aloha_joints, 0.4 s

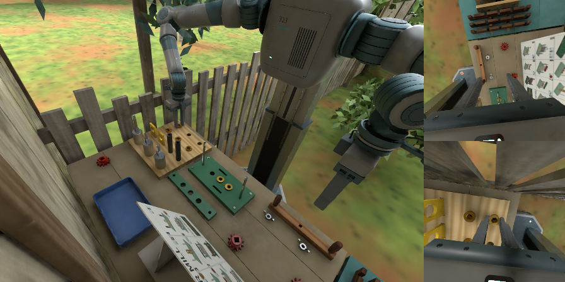R joints 63 69 -113 122 -129 57 -22, 359 -383 14, 0 0 -100, -100 0 0, 30. L joints 87 71 -88 129 89 -89 -33, 448 368 295, 0 0 -100, 100 0 0, 70. Torso joints 875. Base. Camera 869 351 683, -55 -51 -66, -73 68 9
[1.514, 1.248, -1.538, 2.252, 1.546, -1.562, -0.570, 0.55, 1.105, 1.196, -1.978, 2.136, -2.259, 1.002, -0.382, 0.23, 0.875, 0.000, 0.000, 0.000]

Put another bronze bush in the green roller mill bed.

[1.514, 1.248, -1.539, 2.250, 1.546, -1.561, -0.572, 0.55, 1.161, 1.171, -1.977, 2.238, -2.245, 1.098, -0.296, 0.15, 0.875, 0.000, 0.000, 0.000]
